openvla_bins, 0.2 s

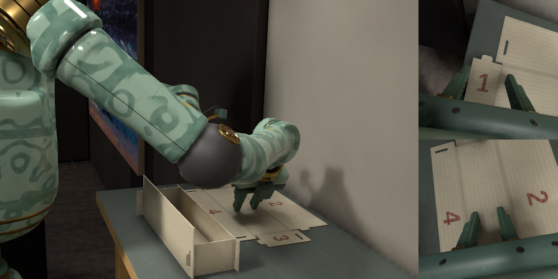R 80 141 1131, -23 67 71, 93 -7 36, 30. L 24 91 1295, 42 85 33, 38 17 -91, 60. Base. Camera 1275, 3 -97 -23

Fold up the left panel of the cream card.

128 128 128 128 128 128 70 130 120 121 128 128 128 137 128 128 128
